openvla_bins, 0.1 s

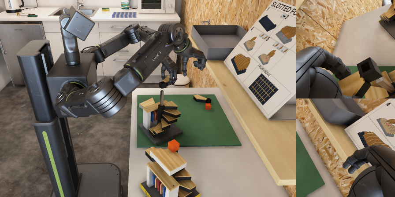R 172 -109 900, 11 80 58, 87 -37 34, 60, tips 12 3 104, 19 76 105, 5 75 105, -8 33 55, -18 33 50. L 96 -82 1121, -2 85 53, -70 -39 59, 26, tips 13 -15 104, 20 -51 105, 6 -55 105, -9 -36 47, -18 -35 43. Base. Camera 1561, 1 -85 -53

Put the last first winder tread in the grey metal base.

128 128 128 128 128 128 191 128 128 128 128 128 128 128 128 128 128 128 128 128 128 128 128 128 128 128 128 128 35 128 128 128 128 128 128 128 128 128 128 128 128 128 128 128 128 128 128
